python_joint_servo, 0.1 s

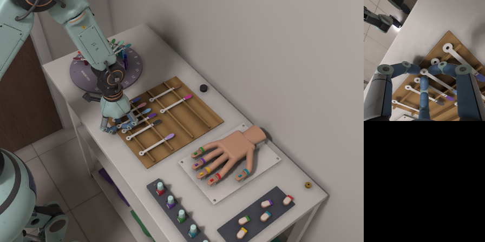R joints -2 33 124 0 15 -9, 379 17 816, 1 1 -100, 98 19 1, 20, tips 0 -18 133, 15 9 133, -15 8 133. Torso joints 281. Base. Camera 78 -766 1829, 37 52 -77, 82 -57 0
arm.servo_j([-0.039, 0.569, 2.167, -0.001, 0.264, -0.152])
arm.gripper.move(0.020)
arm.move_thumb(0.000, -0.018, 0.133)
arm.move_index(0.015, 0.009, 0.133)
arm.move_middle(-0.015, 0.008, 0.133)
torso.move(0.281)
base.move(0.000, 0.000, 0.000)

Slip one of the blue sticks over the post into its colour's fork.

arm.gripper.move(0.013)
arm.move_thumb(0.000, -0.013, 0.133)
arm.move_index(0.011, 0.006, 0.133)
arm.move_middle(-0.010, 0.007, 0.133)
